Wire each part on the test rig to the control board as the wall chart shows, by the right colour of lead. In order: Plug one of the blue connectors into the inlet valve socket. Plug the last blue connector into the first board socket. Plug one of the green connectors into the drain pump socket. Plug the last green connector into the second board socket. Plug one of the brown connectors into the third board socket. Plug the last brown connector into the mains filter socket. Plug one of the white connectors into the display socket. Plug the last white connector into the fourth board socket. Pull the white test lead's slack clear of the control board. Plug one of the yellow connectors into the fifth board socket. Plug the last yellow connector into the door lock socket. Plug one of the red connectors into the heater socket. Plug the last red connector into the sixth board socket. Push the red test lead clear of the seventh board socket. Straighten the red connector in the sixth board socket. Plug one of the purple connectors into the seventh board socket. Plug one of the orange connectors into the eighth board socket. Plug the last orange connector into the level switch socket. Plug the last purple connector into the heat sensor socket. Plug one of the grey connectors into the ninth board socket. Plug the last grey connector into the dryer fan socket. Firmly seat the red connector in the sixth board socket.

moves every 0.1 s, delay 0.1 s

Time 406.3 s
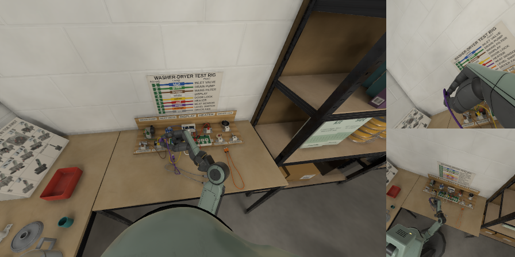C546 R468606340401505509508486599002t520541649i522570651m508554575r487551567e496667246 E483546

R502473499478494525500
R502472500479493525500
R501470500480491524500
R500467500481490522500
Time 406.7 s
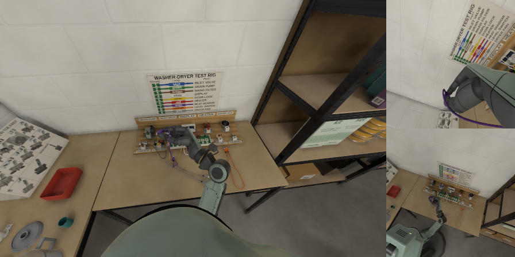C546 R469592340405469503496521598002t519542649i521570651m508554575r487551567e498667251 E483546

R499460500484489519500
R499455501487488516500
R499450501493490510500
R500447502501493505500
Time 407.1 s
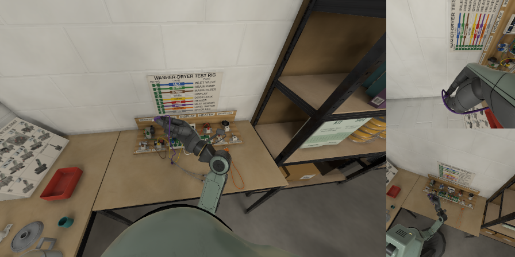C546 R469573340416445497472538588002t519542649i521570651m508554575r487551567e505664267 E483546

R501447502508496500500
R502450502512499496500
R506452503514501495500
R511453504513503495500
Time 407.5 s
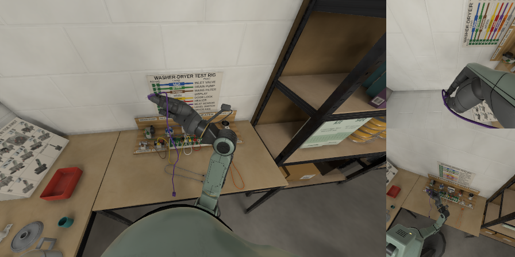C546 R469550340416448486468527591002t519542649i521570651m508554575r487551567e515653291 E483546

R519460507510505496500
R527468509507507497500t503522492i504477491
R530480510504508499500t503519493i504479492
R528491509501507501500t502518494i503480493
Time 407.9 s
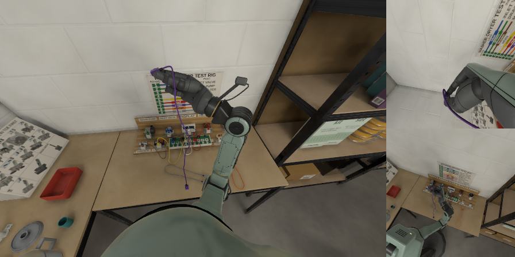C546 R479534343411456486478516596002t519541649i521570651m508554575r487551567e527642303 E483546

R519497507500505501500t503520494
Rt502513497i502486496
hold
R499500500499500501500
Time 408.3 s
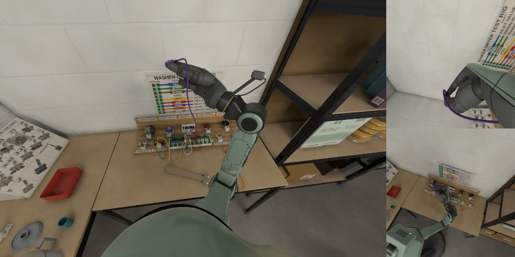C546 R485533346411455491483515597002t518541649i521570651m508554575r487551567e529641303 E483546

Rt502514496i502485495
hold
hold
hold
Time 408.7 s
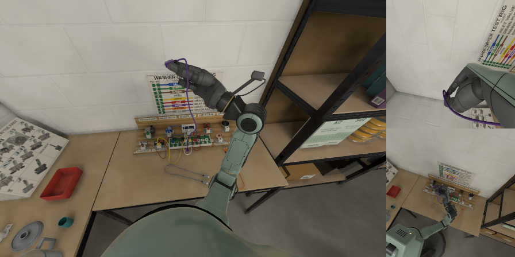C546 R485533346411455492483516597002t518541649i521570651m508554575r487551567e529641303 E483546

R513503505499503501500
R528506510497506502500
R540510513495508503500
R546513515493509504500
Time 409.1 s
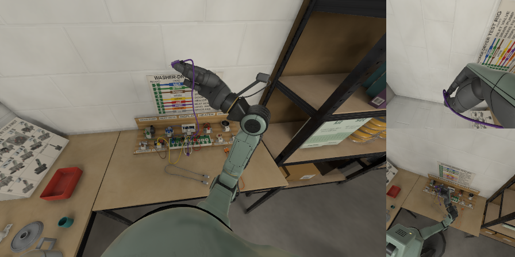C546 R493534349412453499488518598002t518541649i521570651m508554575r487551567e533643298 E483546

R548514517493509505500t503516495i503484494
R548514517493508506500t503518494i503481493
R548514517493507507500t504521493i504479492
R548514517493507507500t503523492i504476491
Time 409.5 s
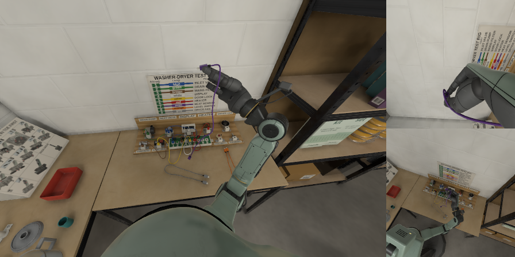C546 R515541358417446515499529596002t518541649i521570651m508554575r487551567e538645291 E483546

R545515517493506507500t504526491i505474490
R541516516493505507500t504528489i505472488
R533517514493504506500
R524520511493503506500t505528490
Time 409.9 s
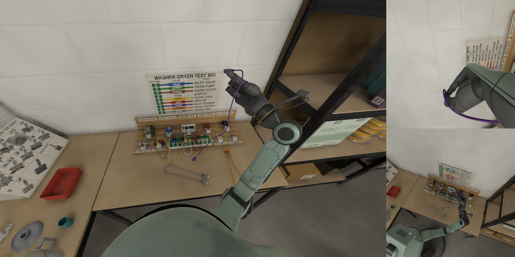C546 R534547365424441527503538592001t517542649i522570651m508554575r487551567e541645288 E483546

R510527508494501506500
R497533504494499506500t505520494i501478492
R481537500494497506500t505513497i500485495
R469538498494496505500i500485495
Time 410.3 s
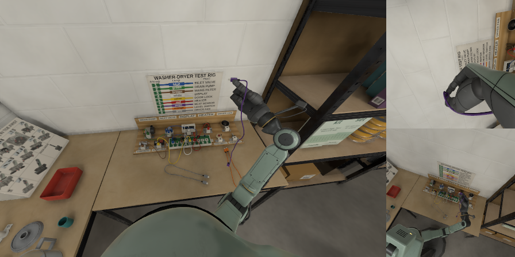C546 R538560369430437533499547588001t516542649i523570651m508554575r487551567e533652282 E483546

R462537496495494505500
R458535495495493504500t504518495i502482494
R456532495495492504500t504520494i503479493
R455530495495492504500t505523492i504477491
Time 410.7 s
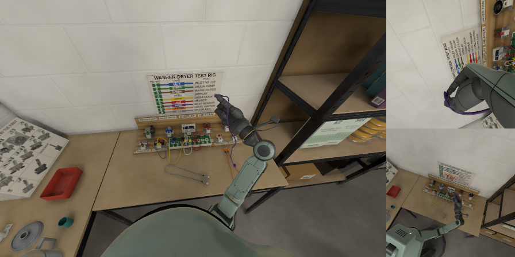C546 R521576367432434532488554584002t517541649i522570651m508554575r487551567e519660272 E483546

R454531495494491503500t505526491i504474490
R453531494493491502500t505528490i503472488
R453531494493492501500t506529489i502471487
R451532494493492499500
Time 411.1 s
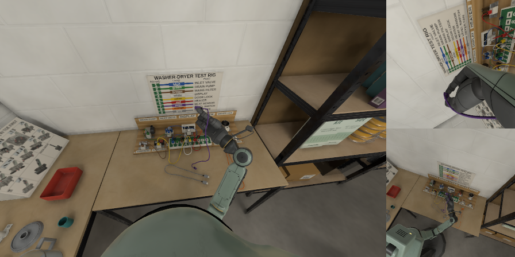C546 R500590364432433530474560576000t514542649i524569651m508554575r487551567e507665263 E483546

R448533493492493496500
R447534493491495493500
R447534493492495490500
R447534493493495487500
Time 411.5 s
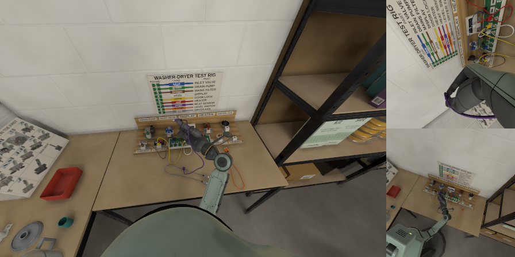C546 R477605361425441531472570566001t514542649i521569651m508554575r487551567e499667253 E483546

R447533494494496485500
R447533494494496483500
R449532494495496482500
R452530495497497482500
